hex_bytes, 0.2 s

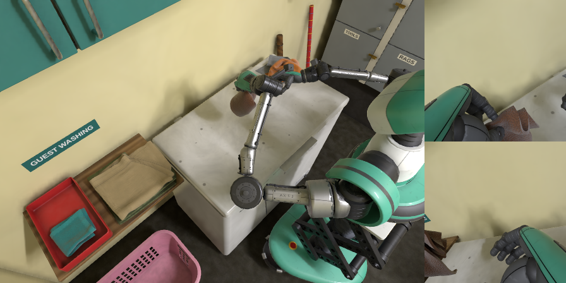R 229 873 861, -70 45 -55, -64 -4 77, 43, tips 15 18 124, 21 76 126, 4 76 125, -13 77 122, -27 78 109. L 113 759 755, 6 96 29, 59 20 -78, 0, tips 16 -40 122, 16 -60 124, 7 -45 63, -10 -43 56, -22 -42 51. Base. Camera 1906, -3 83 56, 100 4 0

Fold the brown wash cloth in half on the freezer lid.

85B81594E80188280885A8007F180080181B800800800800800800800800800800800800800800800800FFF800800800800800800800800800800800800800800800800800800
